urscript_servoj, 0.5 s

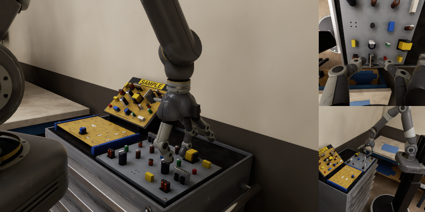R joints 18 21 -13 126 1 35 -19, 445 -219 79, 6 -3 -100, 87 -48 7, 31, tips 0 -28 176, 30 125 157, 0 26 178, -30 125 157. Torso joints 899. Base. Camera -177 -329 378, 93 25 -26, 27 -96 5
servoj([0.3118, 0.3680, -0.2325, 2.1951, 0.0250, 0.6083, -0.3330])
rq_move(204)
set_thumb([0.000, -0.028, 0.176])
set_index([0.030, 0.125, 0.157])
set_middle([0.000, 0.026, 0.178])
set_ring([-0.030, 0.125, 0.157])
set_torso([0.899])
set_base([0.000, 0.000, 0.0000])

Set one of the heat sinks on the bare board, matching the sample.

servoj([0.3706, 0.4104, -0.2228, 2.1901, 0.0565, 0.5645, -0.3869])
set_base([0.000, 0.000, 0.0006])
